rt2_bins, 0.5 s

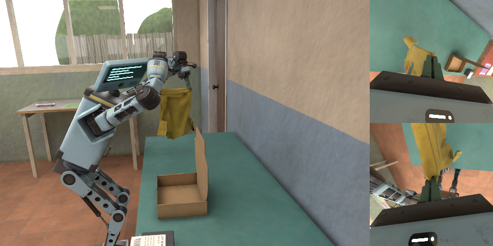R 407 -50 434, -7 37 -93, 16 -91 -38, 3. L 599 -5 430, 22 -34 -91, 9 -92 37, 3. Base. Camera 400 -1762 693, 9 96 -27, 99 -10 -3

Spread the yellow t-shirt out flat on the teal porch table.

0 128 128 128 128 128 128 254 128 128 128 128 128 128 255 128 128 128
